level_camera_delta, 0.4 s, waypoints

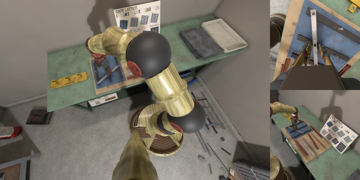R -228 658 413, 1 100 0, -74 0 68, 31. Base. Camera 717, 0 93 36, 100 0 0

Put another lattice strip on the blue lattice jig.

R518452514514510520500
